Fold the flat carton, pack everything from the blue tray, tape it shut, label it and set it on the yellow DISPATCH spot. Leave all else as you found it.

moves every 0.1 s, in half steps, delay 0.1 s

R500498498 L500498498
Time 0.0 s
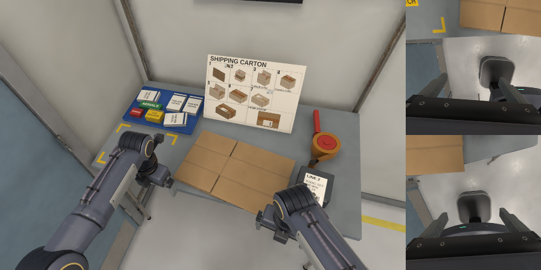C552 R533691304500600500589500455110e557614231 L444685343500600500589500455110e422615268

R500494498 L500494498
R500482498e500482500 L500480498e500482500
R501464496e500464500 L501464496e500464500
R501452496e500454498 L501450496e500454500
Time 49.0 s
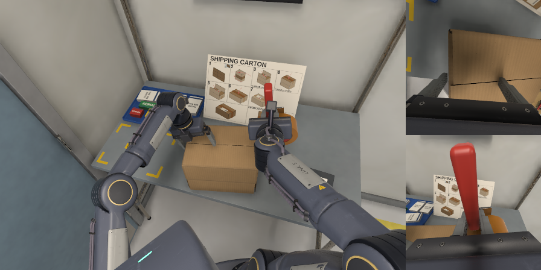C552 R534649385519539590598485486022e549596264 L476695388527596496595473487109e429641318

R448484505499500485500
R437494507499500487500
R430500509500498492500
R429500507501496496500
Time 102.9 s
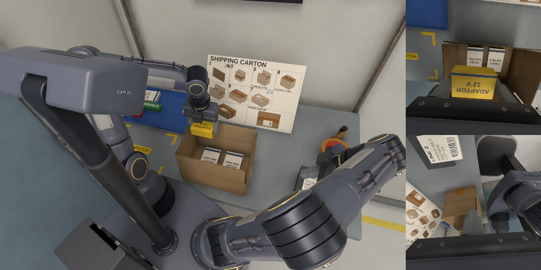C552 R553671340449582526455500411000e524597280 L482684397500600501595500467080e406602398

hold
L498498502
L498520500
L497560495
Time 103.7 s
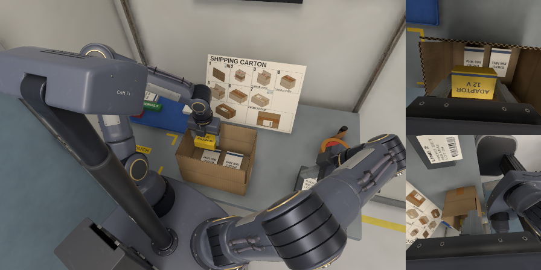C552 R553671340449582526455500411000e524597280 L482704397500600500595500467080e413606405

L498600498e553542548
L498598498e556544543
L498580500
L498550500
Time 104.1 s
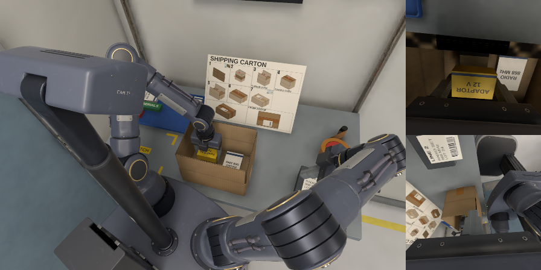C552 R553671340449582526455500411000e524597280 L482726396500600500595500467080e425616417

L498524500500498500514
L498510498500500500511
L498502500
hold
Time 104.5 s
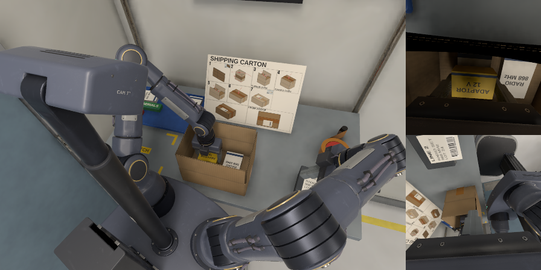C552 R553671340449582526455500411000e524597280 L482732396500600500595500468084e430619419

hold
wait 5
L496500499
hold
hold
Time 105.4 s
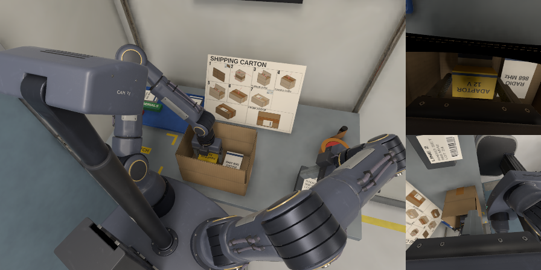C552 R553671340449582526455500411000e524597280 L482732396500600500595500468091e430619419

hold
L498444500
L498386500
L498362498e423442442
L498366498e430454444
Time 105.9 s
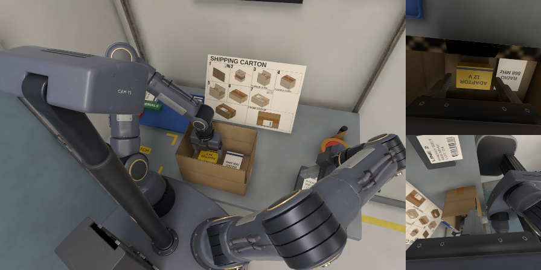C552 R553671340449582526455500411000e524597280 L482720397500600500595500468091e422613414

L496368501e438460439
L488370508e441462434
L461398530e434466426
L430428556e431470415
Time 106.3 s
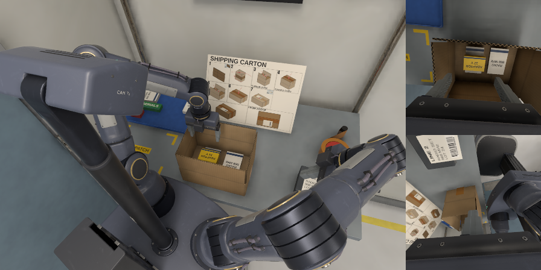C552 R553671340449582526455500411000e524597280 L481691397500600500595500468091e408604400

L408462574
L400492582
L398510584
L400520582500500500497
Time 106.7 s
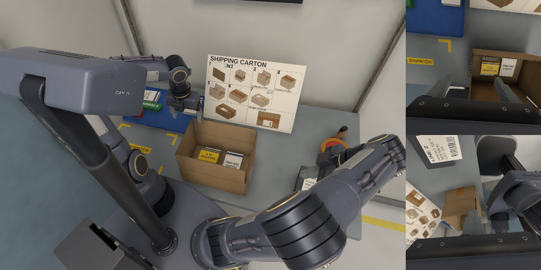C552 R553671340449582526455500411000e524597280 L463682412501600500595499468091e396598382

L400530581
L400540582
L405548577
L405554577502500502494
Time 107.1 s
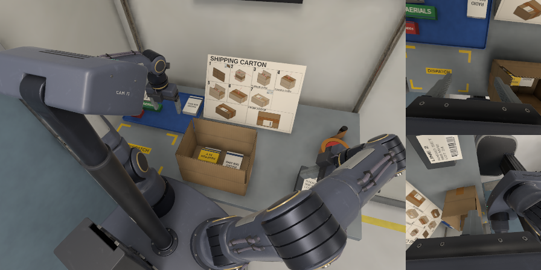C552 R553671340449582526455500411000e524597280 L442688430501600499595499467088e395597377

L405558577
L407556578502502500500
L407556578e471536559
L410556576502500500495
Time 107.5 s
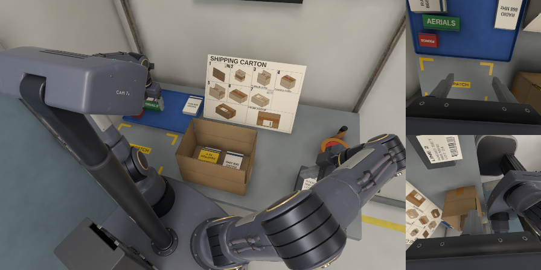C552 R553671340449582526455500411000e524597280 L422701448501600499594499467082e392601388

L410558576
L410556576502500500497
L410556574
L415552569
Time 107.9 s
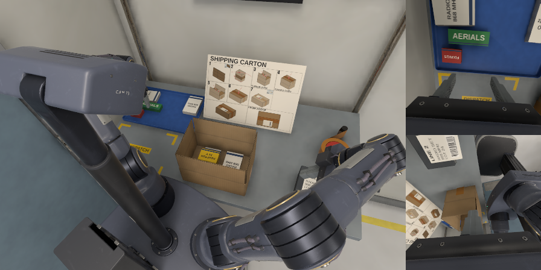C552 R553670340449582526455500411000e524597280 L402713465501600499594499467074e385612401

L447534544
hold
L502498500
hold
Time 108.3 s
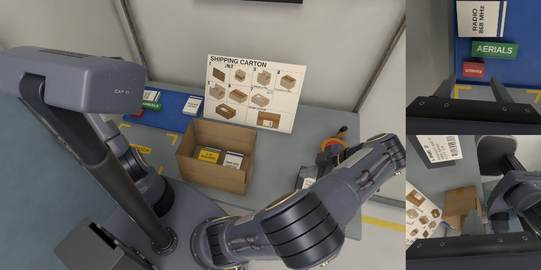C552 R553670340449582526455500411000e524597280 L390721474501600499594499467074e381620409

hold
hold
L502498498
L504498499
